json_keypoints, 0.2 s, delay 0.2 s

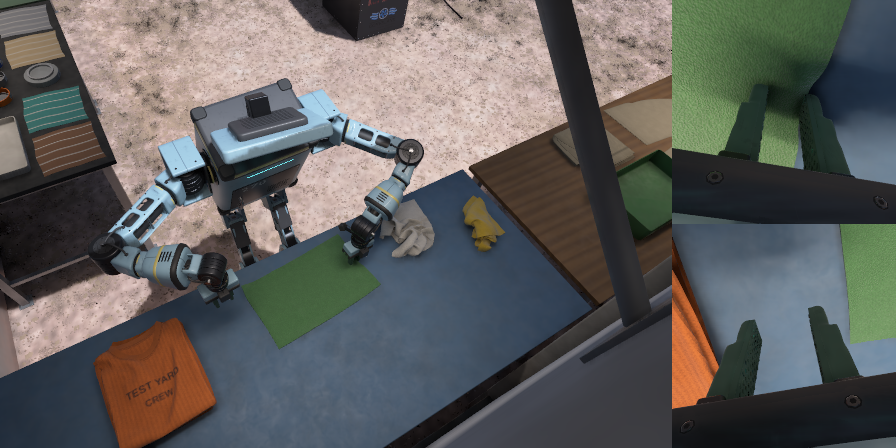R 427 -313 1004, 0 0 -100, -6 100 0, 37. L 427 195 816, 1 -9 -100, -7 99 -9, 26. Base. Camera 1070 -384 2323, -45 33 -83, 52 85 6
{"right": {"points": [427.2, -313.5, 1123.7, 428.6, -341.8, 1003.6, 425.2, -284.5, 1003.8]}, "left": {"points": [425.6, 205.6, 935.6, 425.4, 217.6, 814.0, 428.4, 172.3, 818.1]}, "base": [0.0, 0.0, 0.000]}

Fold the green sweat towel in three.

{"right": {"points": [427.4, -313.4, 1124.0, 428.8, -341.7, 1003.9, 425.4, -284.3, 1004.1]}, "left": {"points": [425.1, 203.1, 934.6, 425.3, 210.5, 813.2, 428.0, 171.1, 817.3]}, "base": [0.0, -0.1, 0.000]}
